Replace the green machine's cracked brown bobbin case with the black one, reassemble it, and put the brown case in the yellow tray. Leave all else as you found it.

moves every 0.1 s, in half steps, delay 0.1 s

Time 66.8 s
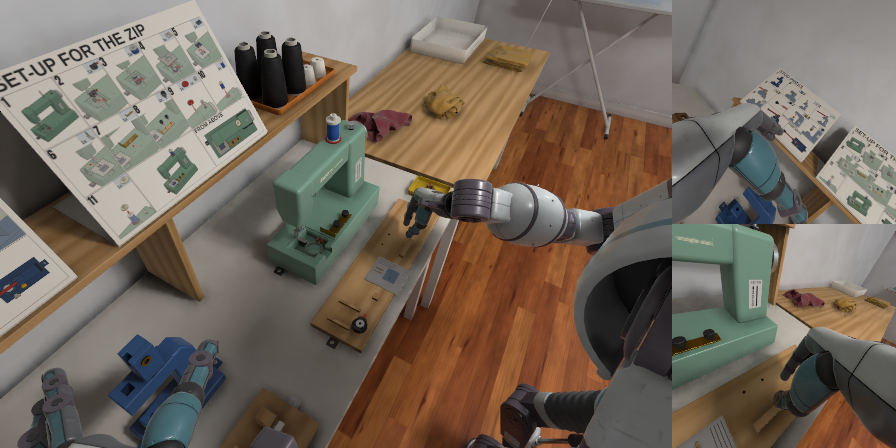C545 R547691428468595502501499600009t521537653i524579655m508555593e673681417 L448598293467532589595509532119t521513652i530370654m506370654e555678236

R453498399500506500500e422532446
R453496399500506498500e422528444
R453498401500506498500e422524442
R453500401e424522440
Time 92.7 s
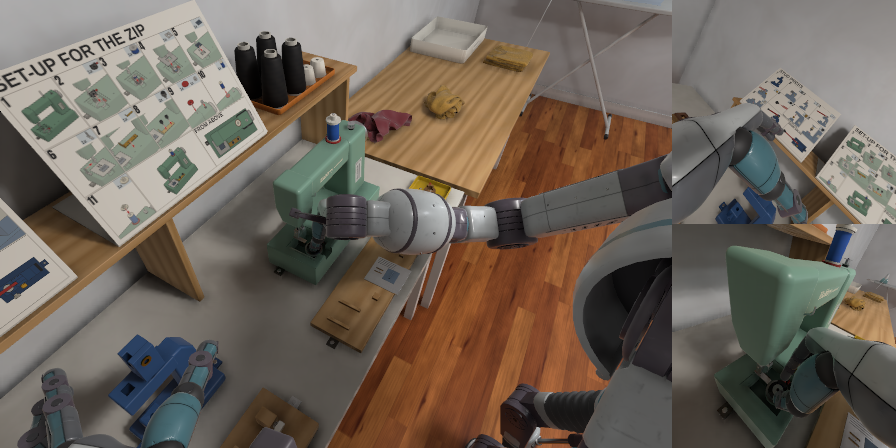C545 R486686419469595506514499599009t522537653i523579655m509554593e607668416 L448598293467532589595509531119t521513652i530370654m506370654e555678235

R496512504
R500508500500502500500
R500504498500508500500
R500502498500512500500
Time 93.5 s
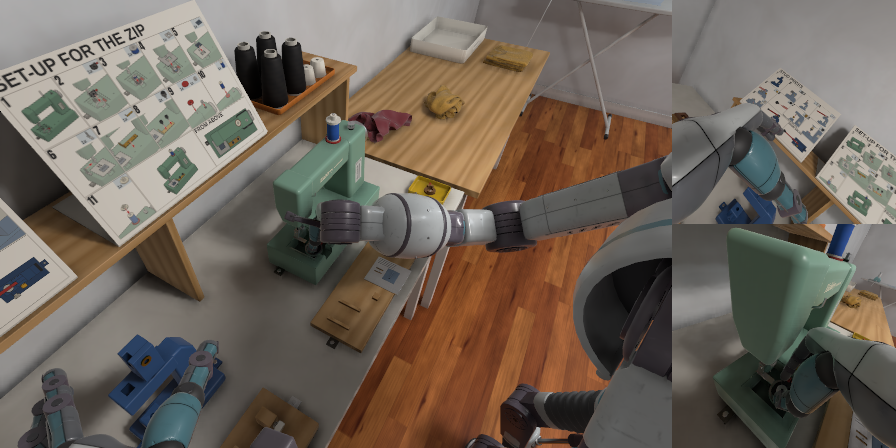C545 R486688419469595509523499597009t522537653i523580655m509554593e604669412 L448598293467532589595509531119t521513652i530370654m506370654e555678235

R500506498
R500506500500504498500
Rt500502500i500498500m500500499
Rt500505499i501496499m500500497
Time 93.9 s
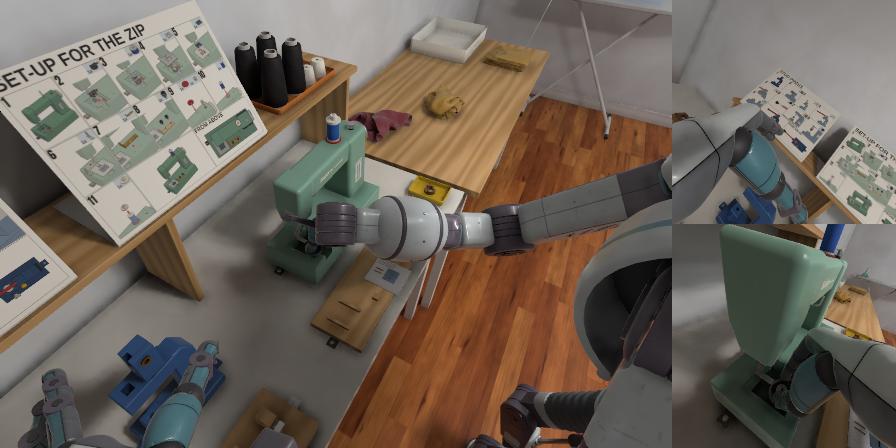C545 R486688419470595510528499596008t522538653i523579654m509554593e603669411 L448598293467532589595509531119t521513652i530370654m506370654e555678235

Ri501496499m500499496
R498502502t500505499i501496499m500500496
R500488502t499504499i500496499m500500496e496494510
R504472500t499505499i500496499m500500496e496492514
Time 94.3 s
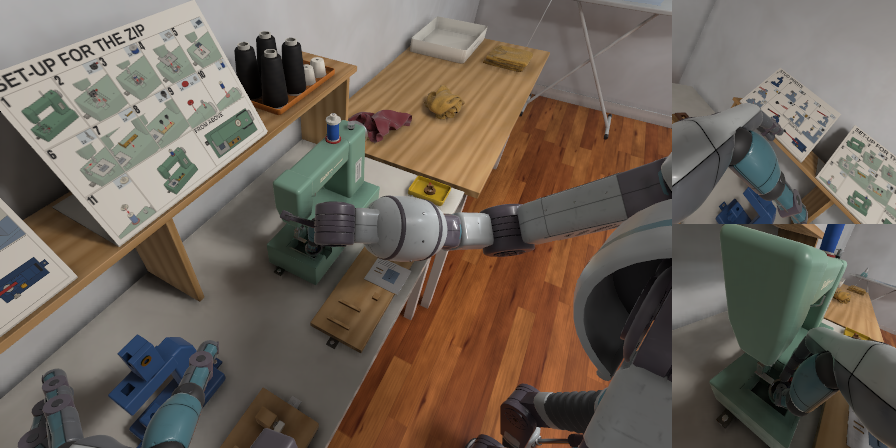C545 R486688419470595510528499596003t523541652i524576654m509554588e602669411 L448598293467532589595509531119t521513652i530370654m506370654e555678235

R526462489500496502500t500502500i500498500m500500496e514502512
R549464476500490504500t500499500i500501500m500500496e541532479
R561480478500480506500i500501500m500501498e571548482
R562496486502472510500m500500501e590542509
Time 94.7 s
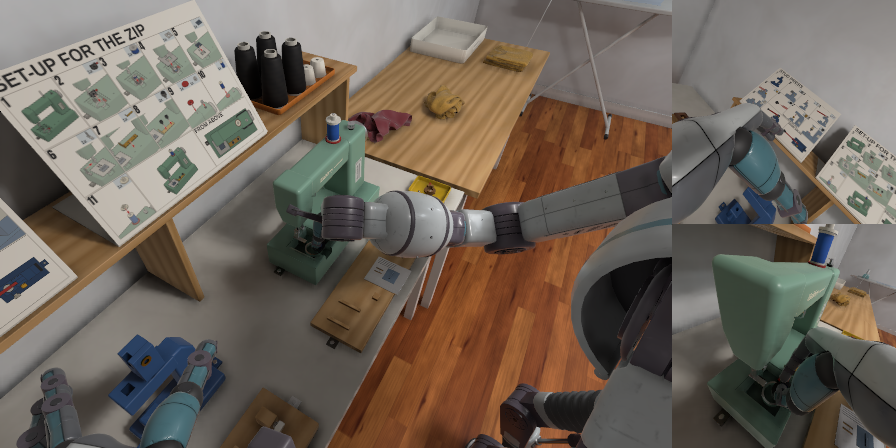C545 R492681416468594508523500597003t522541652i524576654m509554583e610673410 L448598293468532589595509531119t521513652i530370654m506370654e555678235

R558504496502466512500t500496501i499503501m500500509
R554506498502464514500
R552506496500462514500m500500506
R552508494500462512500e613514530
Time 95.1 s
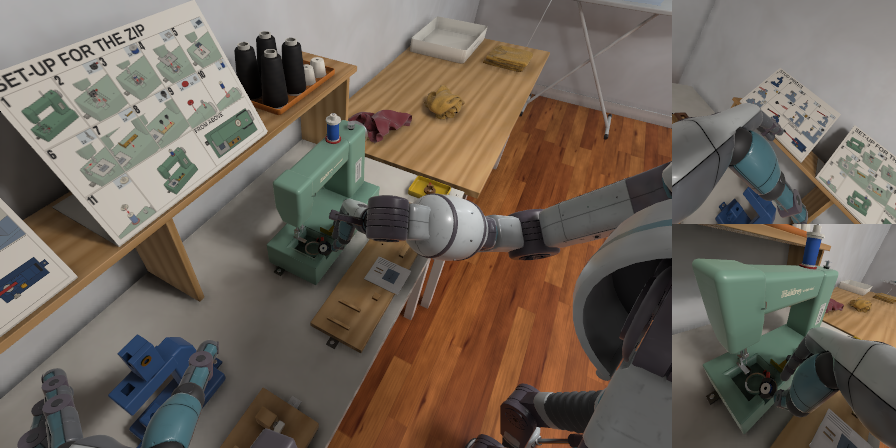C545 R503682414459591501500498600008t521538653i523579655m509554591e630678418 L448598293468532589595509531119t521513652i530370654m506370654e554678235

R554506494500462512500m500500501e613508528
R552506496500464514500e613498534
R546504499500468512500
R536504499500474510500
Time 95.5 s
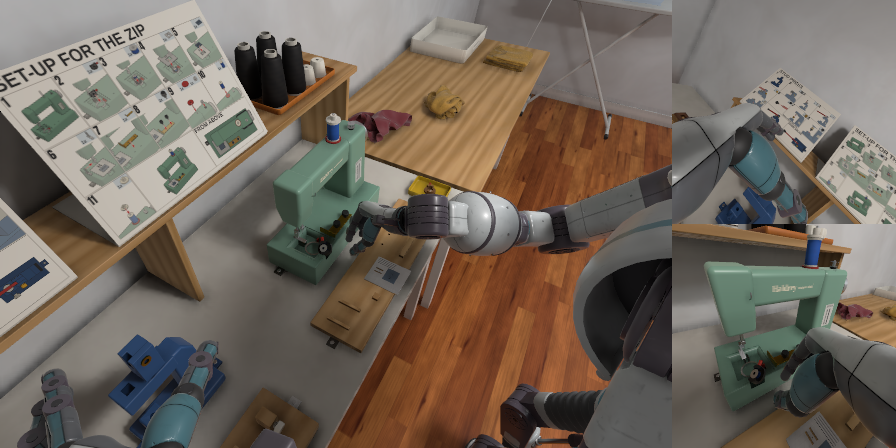C545 R513683413453588491475497597009t521537653i523579655m509554592e652678424 L448598293467532589595509531119t521513652i530370654m506370654e555678235

R520502499
R506502498498494502500
R498500498
hold
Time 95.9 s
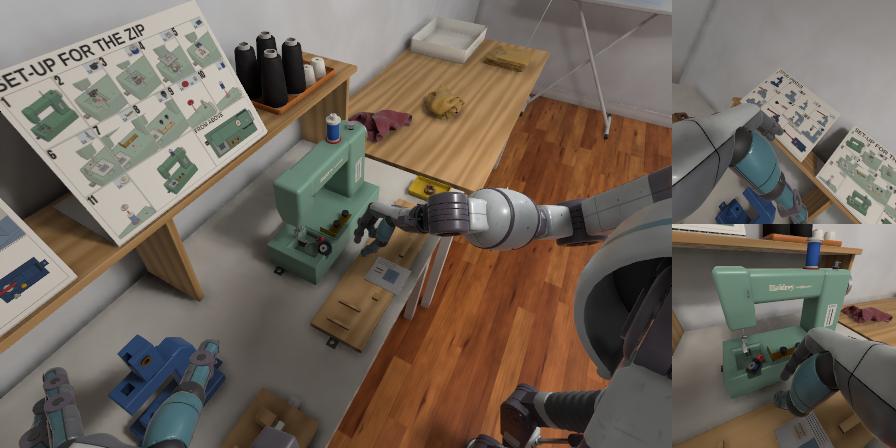C545 R517683412452586486466496594009t521537653i523579655m509554593e657677426 L448598293467532589595509532119t521513652i530370654m506370654e555678235

hold
hold
R492498498506492496500t500496500i500504500
R480496493512484490500t500493500i499507500
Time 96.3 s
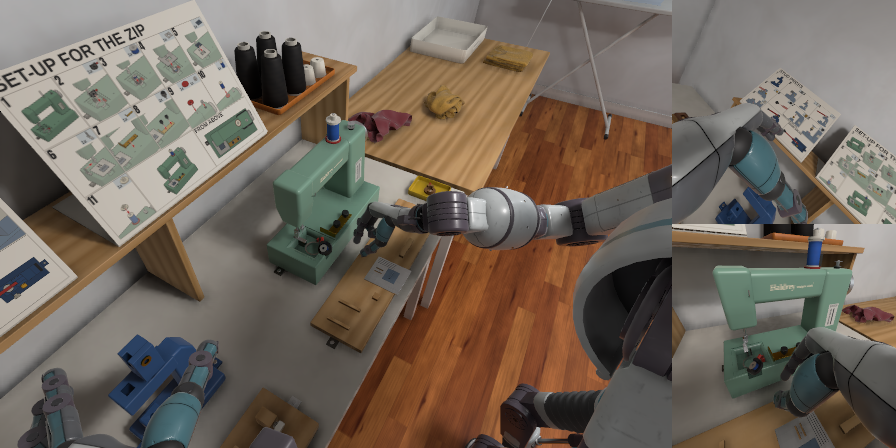C545 R517683412452586486465496594009t521537653i523579655m509554593e657677427 L448598293467532589595509531119t521513652i530370654m506370654e555678235

R470494489516478485500t500490500i499510500
R468494487517474483500t500489500i498510500
R466494485519472481500t500491500i499509500e443470536
R464492487519472481500t500494500e439466534
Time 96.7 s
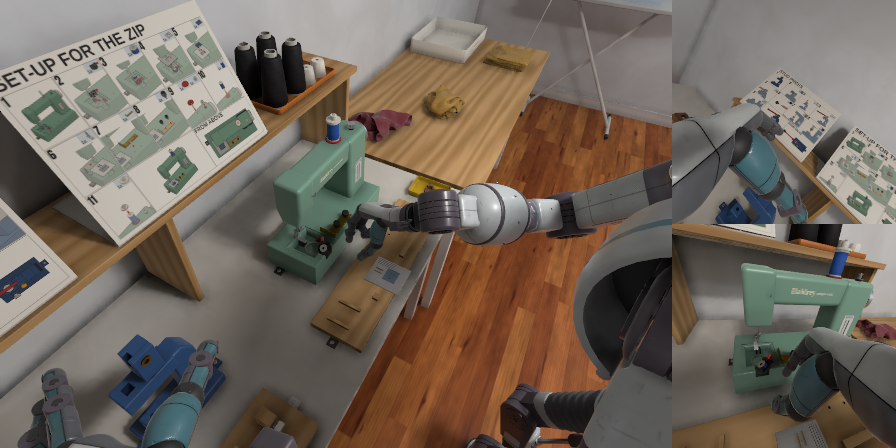C545 R511683410463592490450490586027t521525653i522591655m509554593e647672433 L448598293467532589595509532119t521513652i530370654m506370654e555678235

R456494495515478484500e439470524
R448496504510484488500e442474514
R450502508504490494500e452484508
R458500511
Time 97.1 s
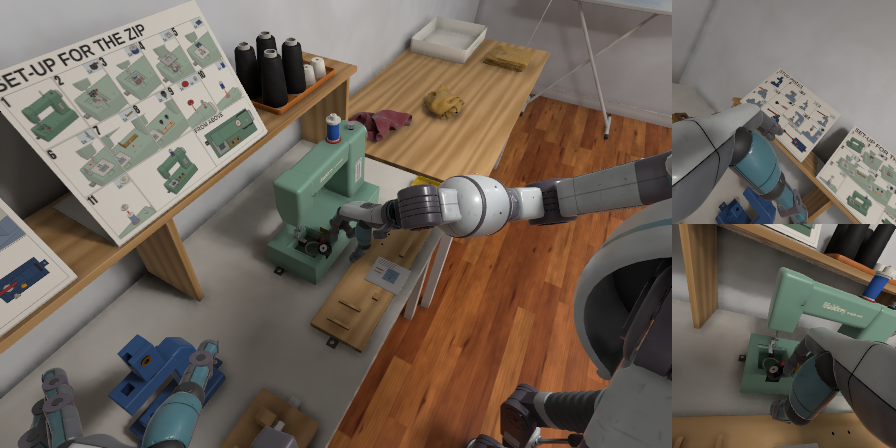C545 R503682410475597495437487577033t521521653i522595655m509554593e635666436 L448598293467532589594509532119t521513652i530370654m506370654e555678236

R476500509
hold
R500500502
hold
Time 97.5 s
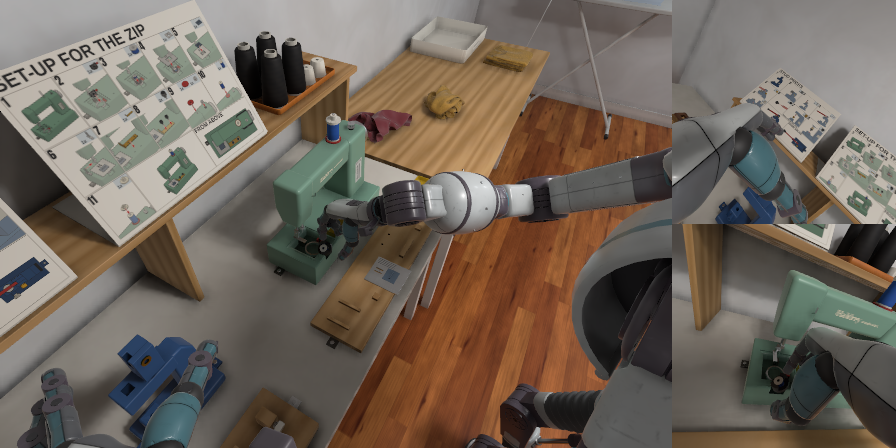C545 R498682411475597495437488576033t521521653i522595655m509554593e633666436 L448598293467532589595509531119t521513652i530370654m506370654e554678235

hold
hold
R490504506
R480508513
R476514515
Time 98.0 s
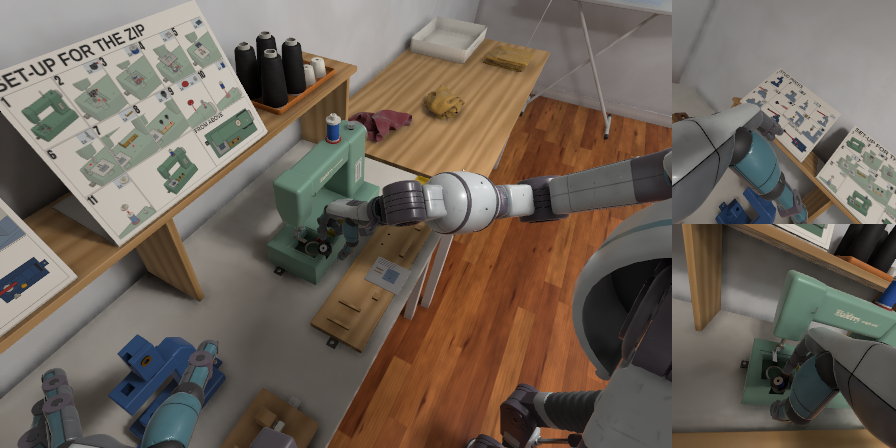C545 R497682412474597495437487576033t521521653i522595655m509554593e632666436 L448598293467532589595509531119t521513652i530370654m506370654e554678235

R478518513500502500500
R486520510
R492518506
R498518504
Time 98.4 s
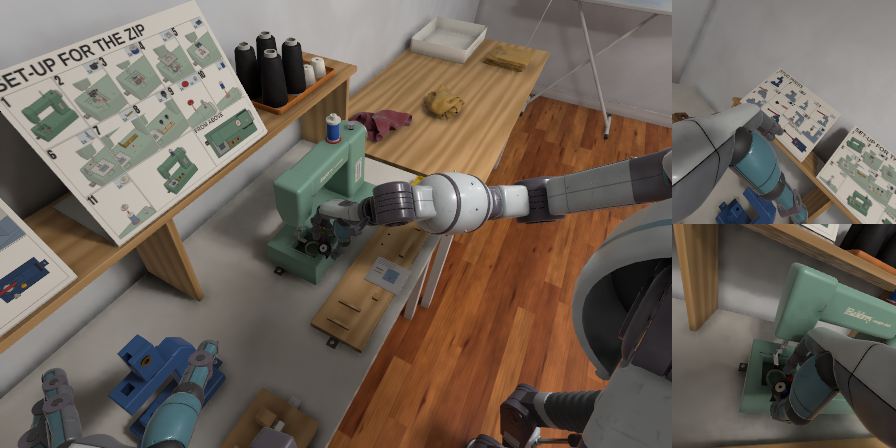C545 R493686415475597495437488577033t521521653i522595655m509554593e631667435 L448598293467532589595509532119t521513652i530370654m506370654e554678235

R498516502
R500510502
Re500494506
R500502500
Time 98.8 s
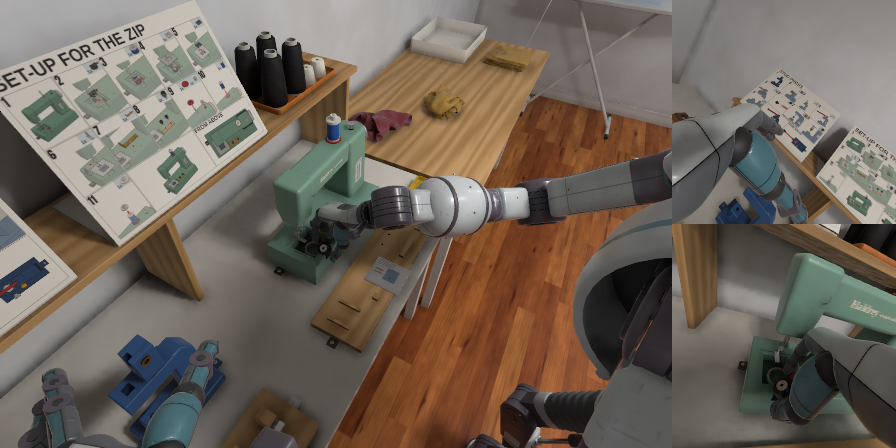C545 R493689415475597495437487577033t521521653i522595655m509554593e631667435 L448598293467532589595509531119t521513652i530370654m506370654e554678235

hold
hold
hold
hold
hold
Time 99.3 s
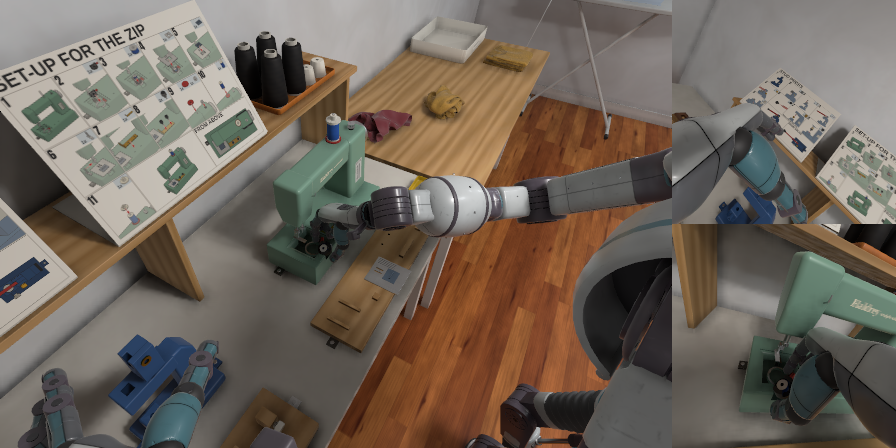C545 R493689415474597495437487577033t521521653i522595655m509554593e631666435 L448598293467532589595509531119t521513652i530370654m506370654e555678235

R500498500t500506500i500496500
Rt500507500i500495500
R498498500t500506500i500495500
Rt500505500i501495500
Rt500504500i501495500
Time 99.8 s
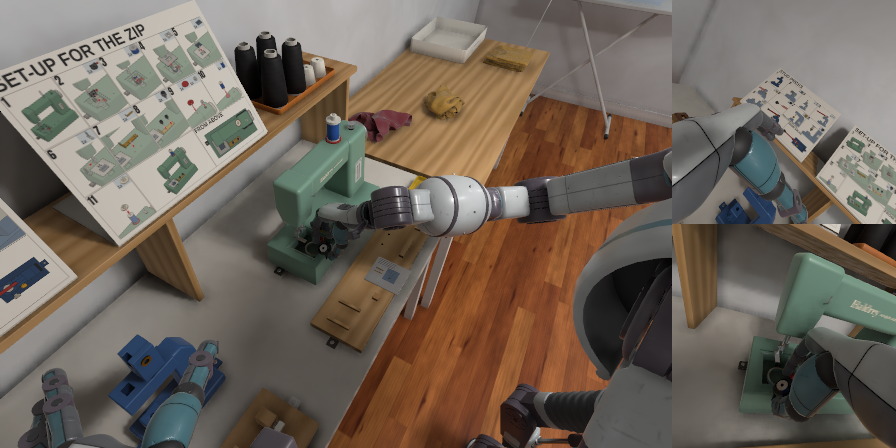C545 R493688415474597495437487577022t521529653i522588655m509554593e631666435 L448598293467532589595509531119t521513652i530370654m506370654e555678235

Rt500504500i501495500
Rt500504500i500495500
Rt500500499i499500500
Rt500504499i500496499m500500499
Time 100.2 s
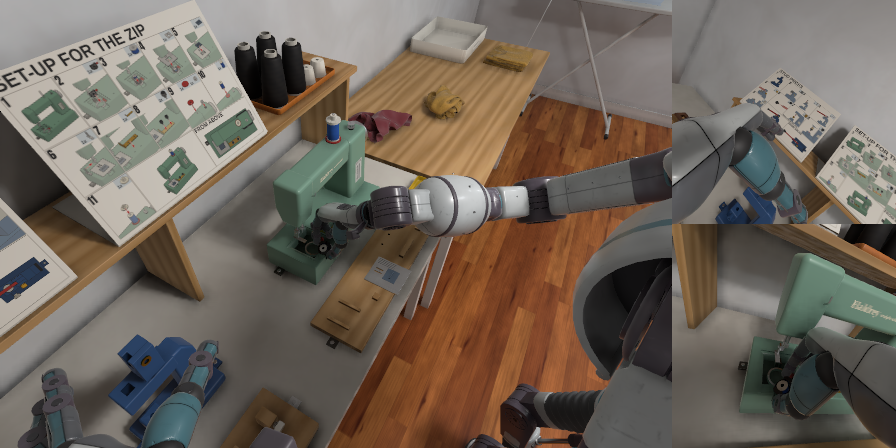C545 R493688415474597495437487577019t521531653i522586655m509554593e631666435 L448598293467532589595509531119t521513652i530370654m506370654e555678235

R500498500t500509498i501491498m500500496
R502492498t501512498i502488498
R504484498m500500496
R510478494t502512498m500500496
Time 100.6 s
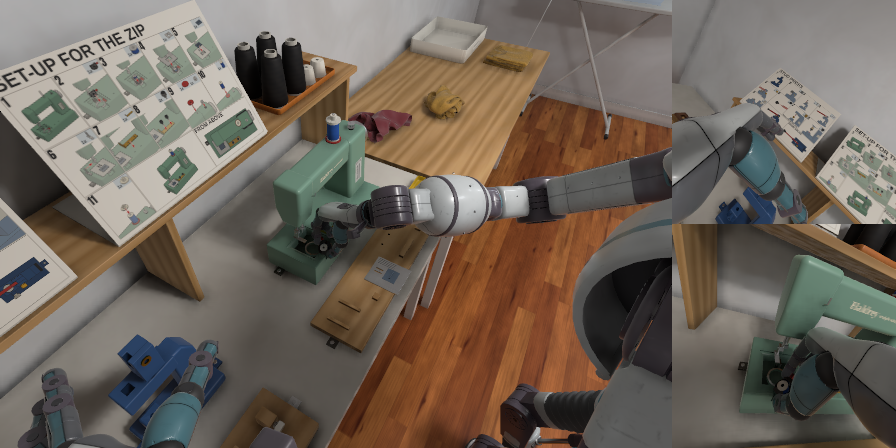C545 R493687415474597495437487577016t521532653i523584655m509554588e631666435 L448598293467532589595509531119t521513652i530370654m506370654e555678235

R516474489i501489497m500500496
R523478483m500500496
R525484481m500500496
R518492485
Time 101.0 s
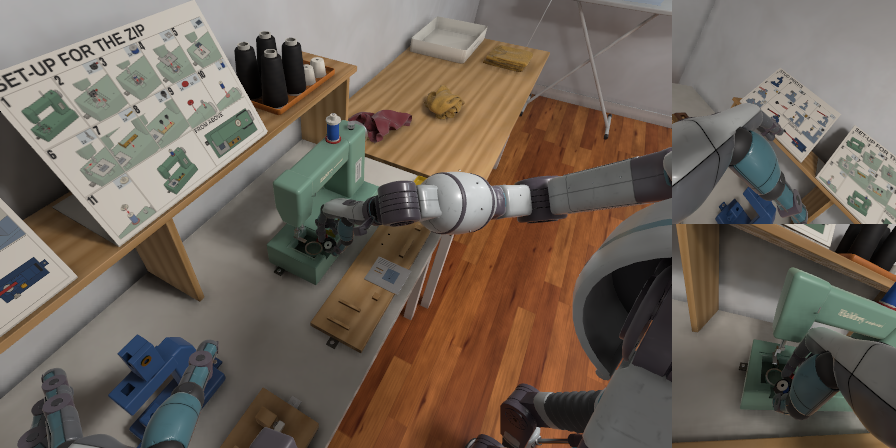C545 R497683412474596495438487577016t521532653i523584655m509555583e632667435 L448598293467532589595509531119t521513652i530370654m506370654e555678235

Rm500500496
hold
hold
Rm500501499
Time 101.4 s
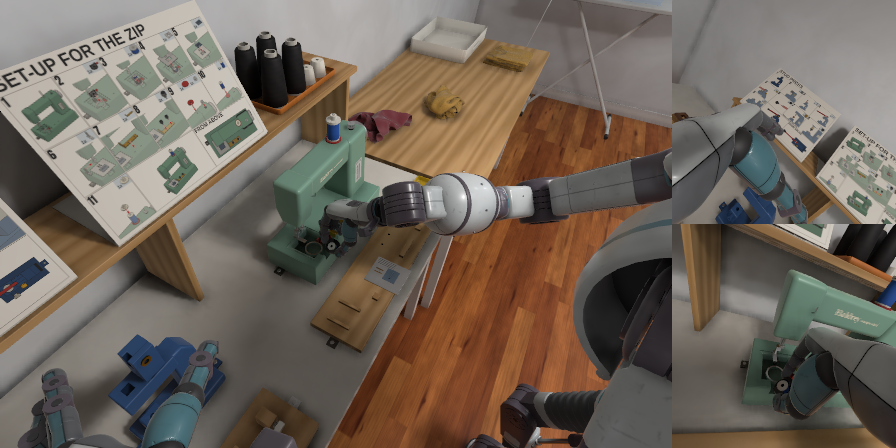C545 R498682411474597495437487577017t521532653i523584655m509555579e633667435 L448598293467532589595509531119t521513652i530370654m506370654e555678235

hold
R502500500
R510502494498508504500
R520504485494518510500
R527508475493526516500e529534463
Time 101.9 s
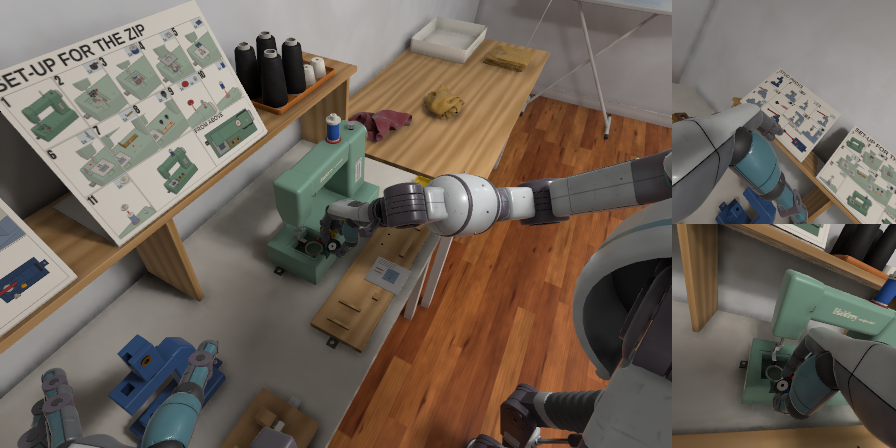C545 R500683410471596495442487581017t521532653i523584655m509556579e635669433 L448598293467532589595509531119t521513652i530370654m506370654e555678235

R529508473493530520500e533538457
R531510473491532522500e534542449
R529514471491532520500e534544443
R527518471491532520500e530542439
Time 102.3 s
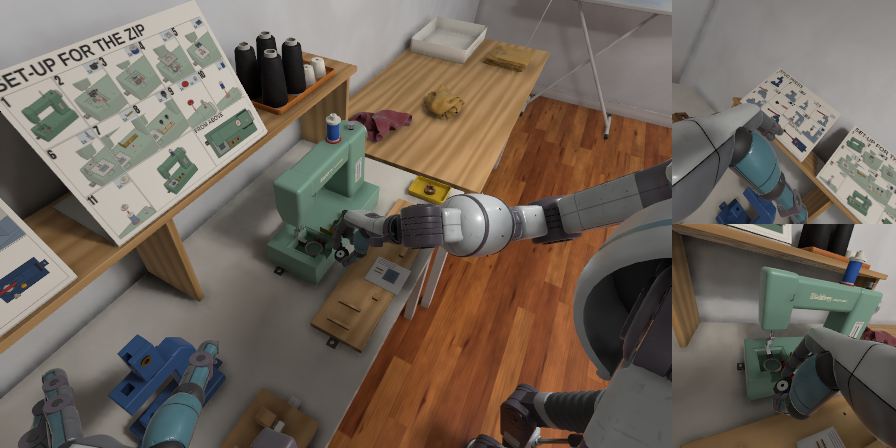C545 R505684404456590496463486592017t521532653i523584655m509556579e642677423 L448598293468532589595509531119t521513652i530370654m506370654e555678235

R525522471491532520500e528538435
R523530471491534520500e528538433
R519530471491534522500
R515538472491534520500
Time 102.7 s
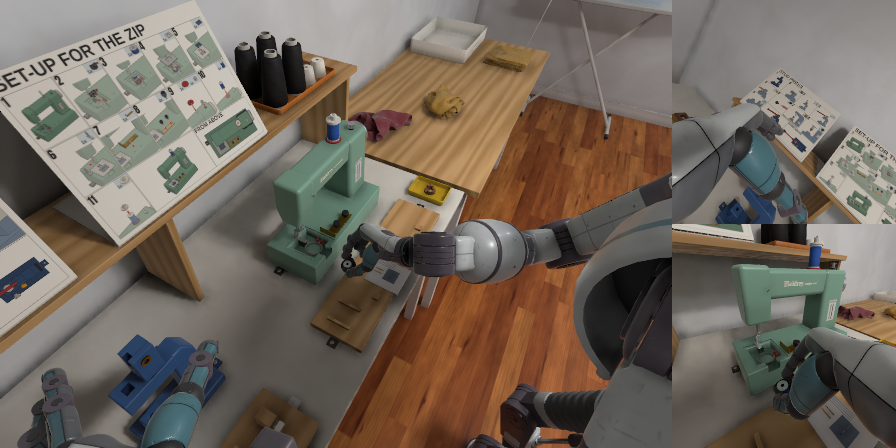C545 R509689399443582501486489599017t521532653i523584655m509556579e647685410 L448598293467532589595509531119t521513652i530370654m506370654e555678235

R513544474493532520500
R511550476495526518500e520524439
R509556482494520514500e519516455
R506548490496512506500e513510474
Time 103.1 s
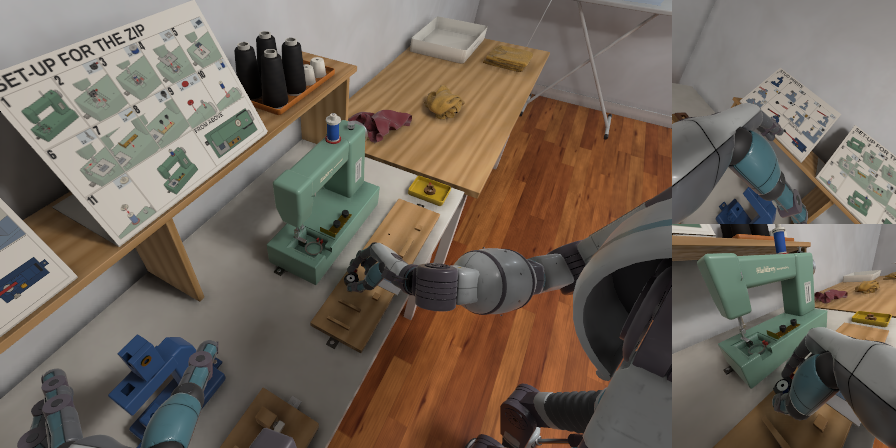C545 R511698394433574508506494600017t521532653i523584655m509556579e652690397 L448598293467532589595509531119t521513652i530370654m506370654e555678235

R502536496e508504486
R500520500e504500496
Re502500500
Rt497510497
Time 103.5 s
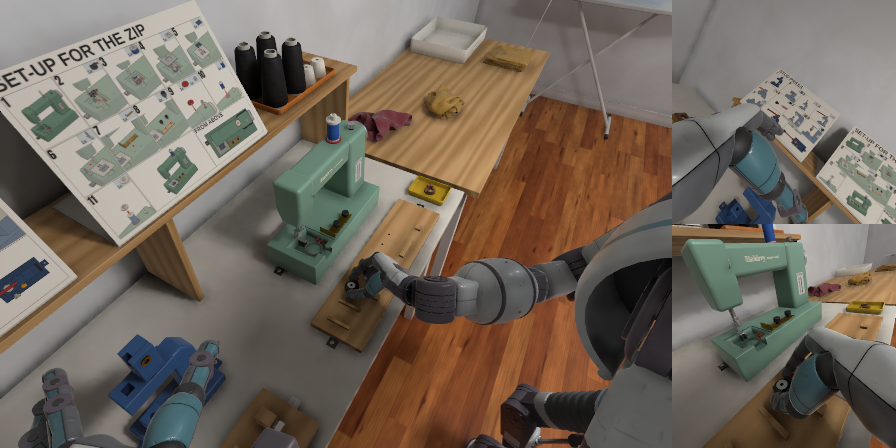C545 R512701394433573509508496600016t525533653i523585655m509556579e653690395 L449598293467532589595509531119t521513652i530370654m506370654e555678236

hold
Rt497507498i502491498
R498506502t499503500i500497500
R498502502t500500501i500501500
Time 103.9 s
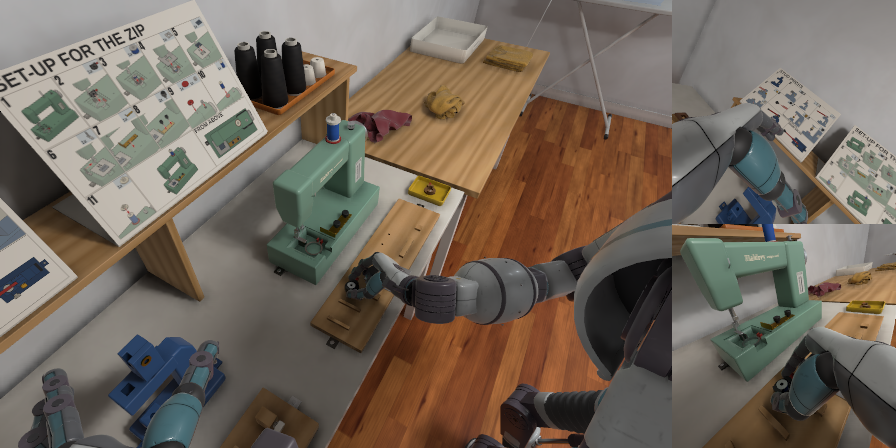C545 R512702394433573508508496600017t525533653i523585655m509556579e653690395 L448598293467532589595509531119t521513652i530370654m506370654e555678235

Rt500499501
R496502502502500500500t500499500
Rt500498500i500500499
Rt499496500i499502500
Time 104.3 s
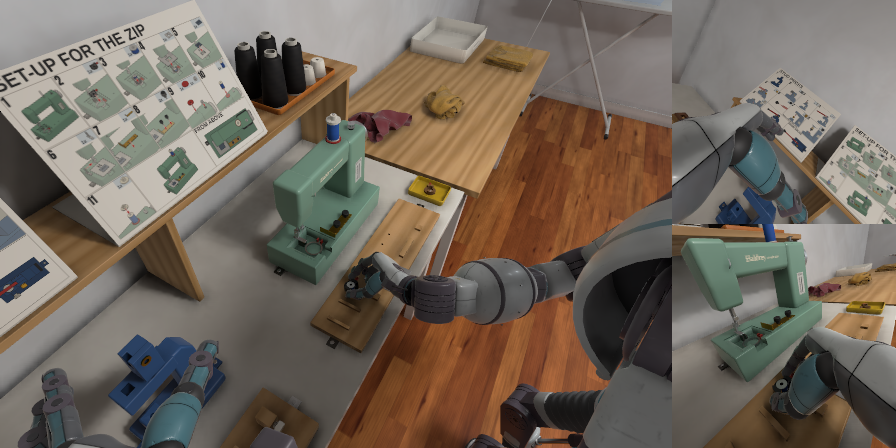C545 R511701394433573509508495600019t526532653i522587654m509556579e653691395 L448598293467532589595509531119t521513652i530370654m506370654e555678235

Rt498492500i499506500m500499504
R500500500t496491500m500500507
R500492500t495491500i500502500m500500507
R500480500500502498500t494493500m500500508
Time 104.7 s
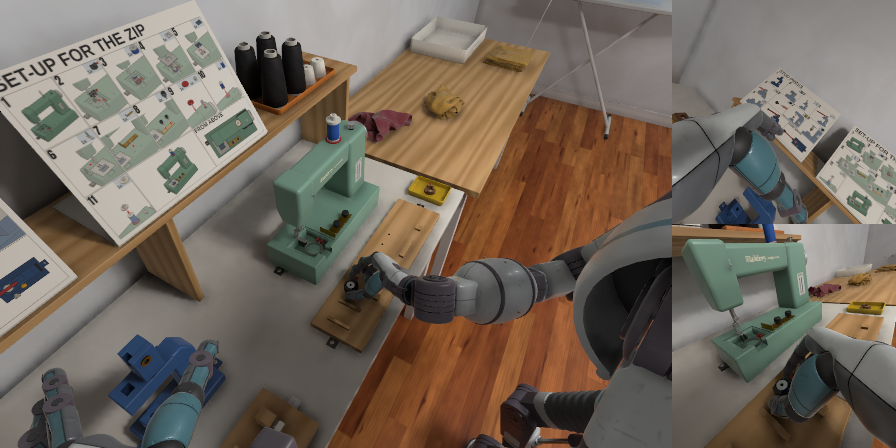C545 R511701394433573509508495600029t523524653i522593655m509555585e653690395 L448598293467532589595509531119t521513652i530370654m506370654e555678235

R502468498498504490500t496496500m500500506
R504464496495506480500t500501500m500499505e456498491
R506470494493506476500t501503500e450496490
R504480496493506478500t501503500e456498489
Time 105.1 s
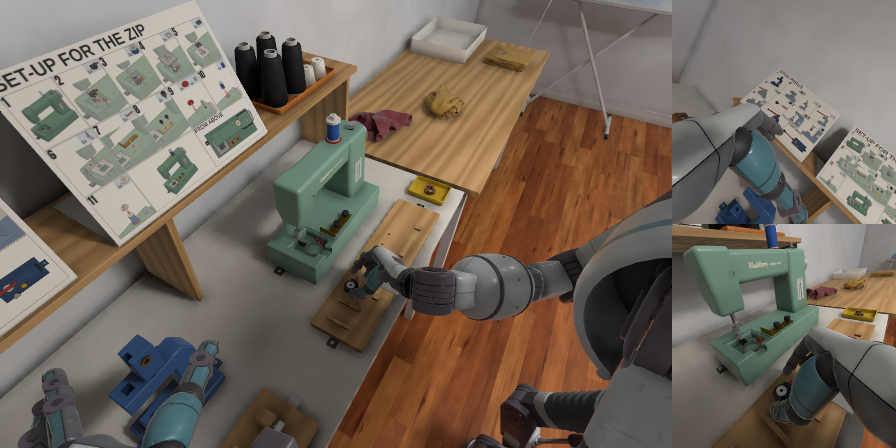C545 R513695393441580509511497599030t521522653i522592655m509554592e646690394 L448598293467532589594509532119t521513652i530370654m506370654e555678235

R504488498496504486500
hold
hold
Rm499501501
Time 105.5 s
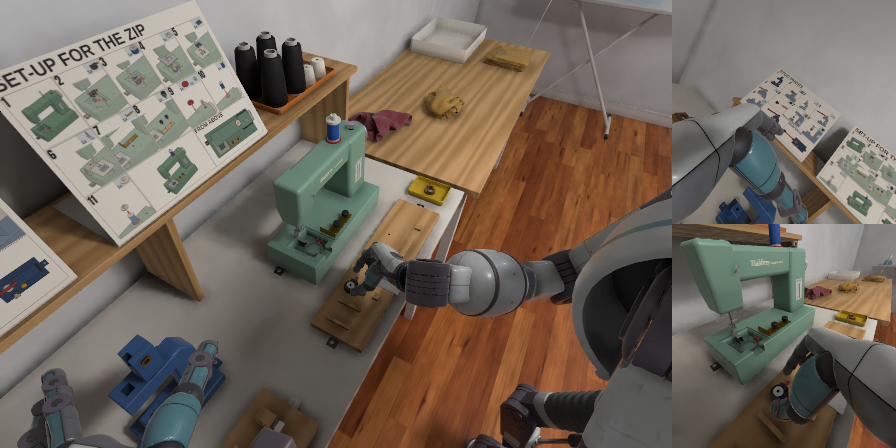C545 R513693393446584509513498599029t521523653i522592655m509554592e642690393 L448598293467532589595509531119t521513652i530370654m506370654e554678235

R498500498500500498500t501501500i500498500
R500500498500502492500t500505500i500495500
R502500498497506484500t501508500i501492500
R502500496493508476500t500510500i501490500
R502498494491508472500t500505500i500495500
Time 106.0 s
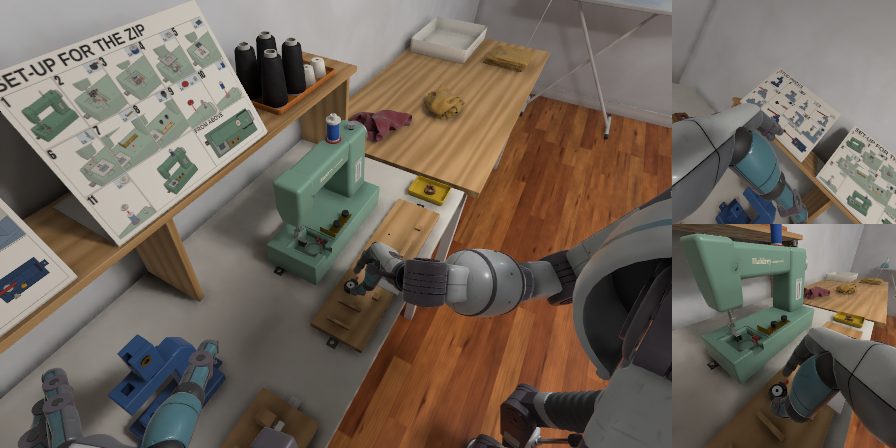C545 R514694393452587509515498599020t522529653i523586655m508555593e637690390 L448598293467532589595509532119t521513652i530370654m506370654e554678235

R502496494493508474500t499503500i500495500
R504498498495506478500t500503500e461496473
R502502498498504486500t500502499i500497499m500500499
Rt500501500i500499500m501500500
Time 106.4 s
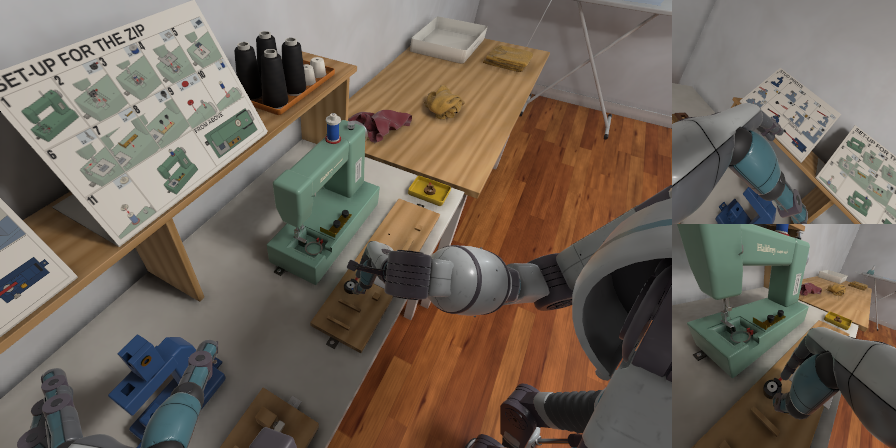C545 R515694392468594507520500598012t521535653i523580655m508555593e630689385 L448598293467532589595509532119t521513652i530370654m506370654e554678235

hold
Rt500505499i500496499m500500499
Rt500501500i500501500m499500500
Rt500501500i500501500
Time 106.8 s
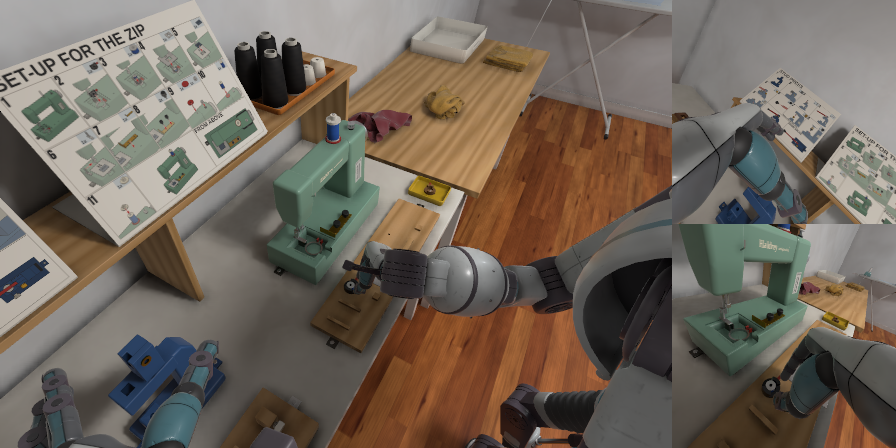C545 R515694392469595507521499598008t521537653i524577654m509555592e629689385 L448598293467532589595509531119t521513652i530370654m506370654e555678235

R498500502m500500501
R490504506500502500500
R482508511
R476514513500504500500
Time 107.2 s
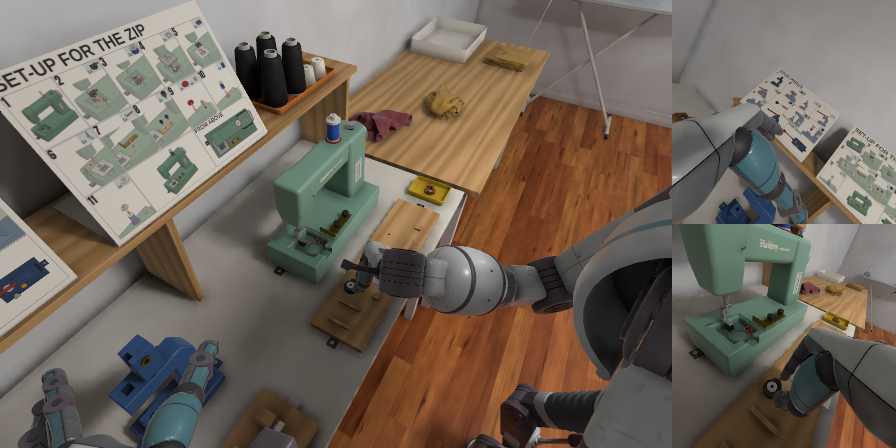C545 R513694393469595508521499598009t521537653i523579655m508555593e628689385 L448598293467532589595509531119t521513652i530370654m506370654e555678235

R478516513
R486518508
R494516504
hold
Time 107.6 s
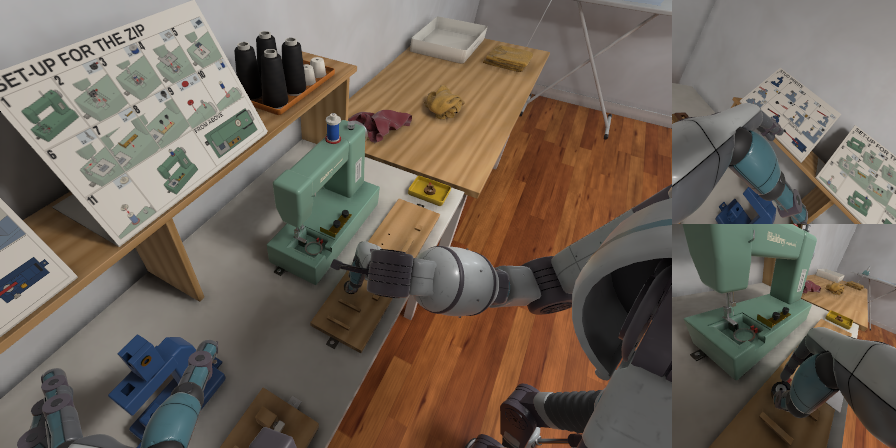C545 R510698395469595508523499597009t521537653i523579654m508555593e626688384 L448598293467532589595509531119t521513652i530370654m506370654e554678235

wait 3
R500504500t500499501i500501501
hold
hold
Ri499501500
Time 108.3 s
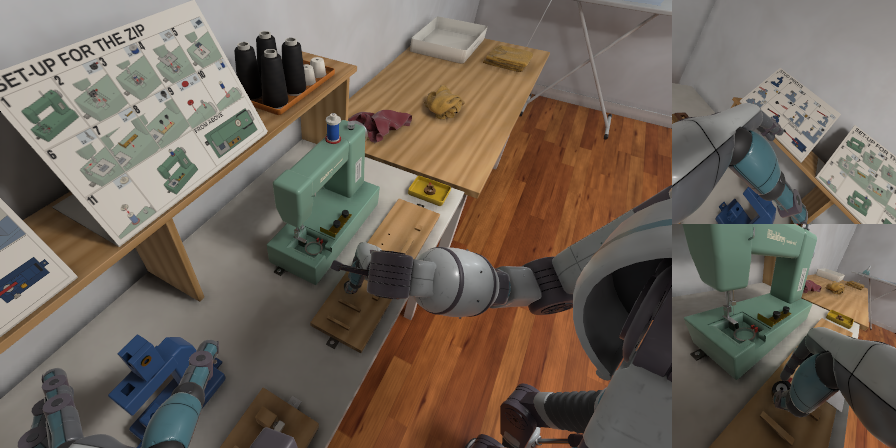C545 R510698395469595508523499597009t522537654i523579655m508555593e626688384 L448598293467532589595509531119t521513652i530370654m506370654e555678235

hold
Rt499499500
Rt500503500i500498500
Rt500506500i501495500
Ri501495500
Rt500507500i501493500
Rt499508499i500493500
